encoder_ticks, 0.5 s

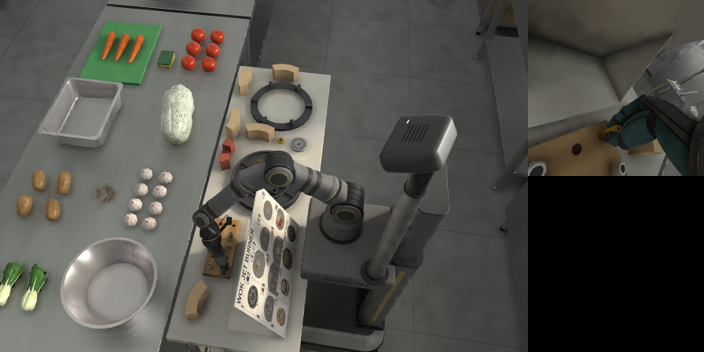R joints 0 50 16 88 27 59 -125, 442 180 52, 0 0 -100, -51 86 0, 7, tips 13 30 105, 17 50 106, 3 50 106. Torso joints 573. Base. Camera 181 781 1560, 10 -55 -83, -99 -16 -1
2047,2614,2230,3050,2350,2720,620,7,13,30,105,17,50,106,3,50,106,573,0,0,2048

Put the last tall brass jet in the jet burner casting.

2049,2497,2222,3060,2361,2815,664,0,13,36,103,17,44,104,3,47,104,574,0,0,2048
